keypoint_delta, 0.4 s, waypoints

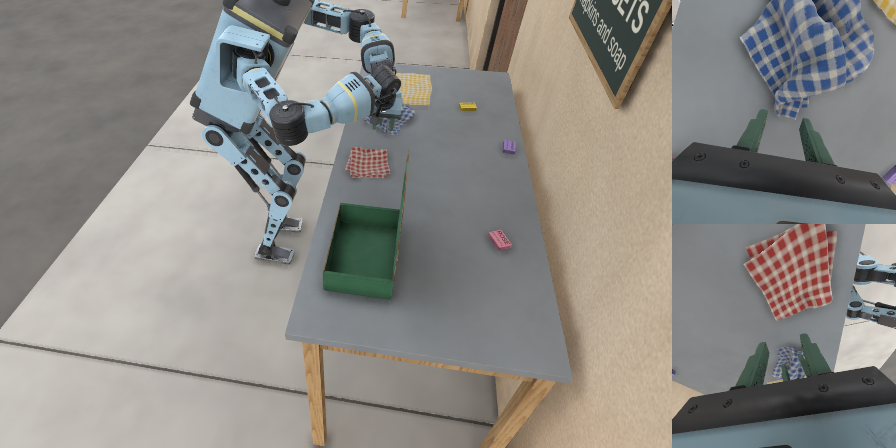R 154 827 1273, 6 94 34, -99 0 17, 45. L 190 906 1444, 18 97 15, 97 -20 13, 46. Base. Camera 973, 0 71 70, 100 0 0

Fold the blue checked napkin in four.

R500500500 L513455531486511477471498484 B500500500
